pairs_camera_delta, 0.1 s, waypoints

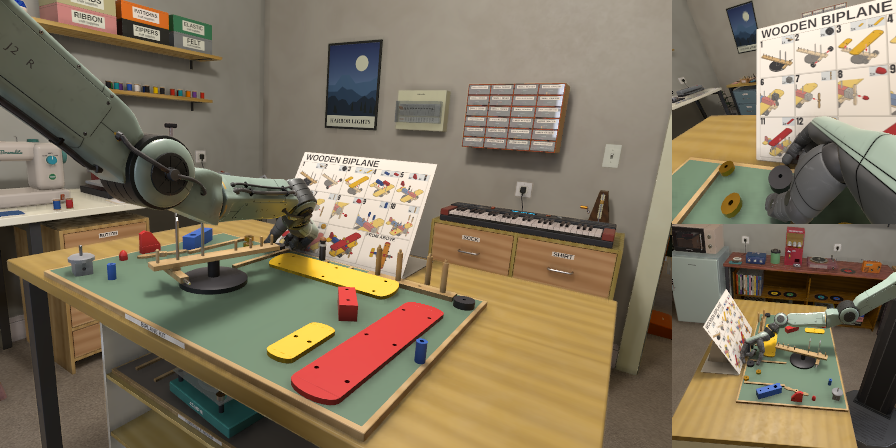R -150 52 1113, -57 59 56, 62 -14 77, 32, tips 20 21 149, 19 91 150, 8 52 90, -13 48 80. Base. Camera 332, 5 -97 -22

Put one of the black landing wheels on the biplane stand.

position x=+0 y=+0 z=+1 rotation rx=+0.0 ry=+0.0 rz=+0.0 grip=+1 thumb thumb_x=+0 thumb_y=+1 thumb_z=+0 index index_x=+0 index_y=+0 index_z=+0 middle middle_x=+0 middle_y=+0 middle_z=+0 ring ring_x=+0 ring_y=+0 ring_z=+0
